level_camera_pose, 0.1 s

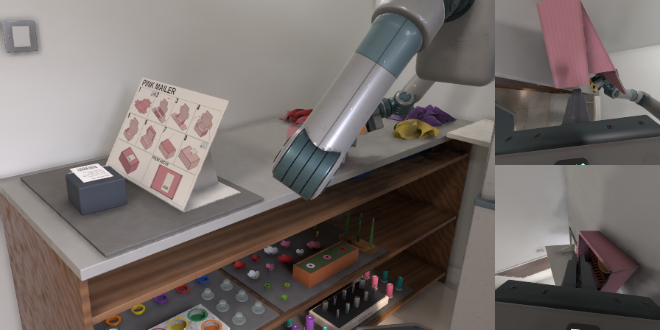R 293 428 1562, -96 26 -11, 28 88 -38, 6. L 303 428 1332, 35 38 86, 14 -93 35, 0. Base. Camera 1381, 1 35 94, 100 -2 0
R573607641404526489528588462006 L576607583535538586514407535000 B500500500

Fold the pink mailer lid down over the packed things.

R573607641404526489528588461000 L574607584
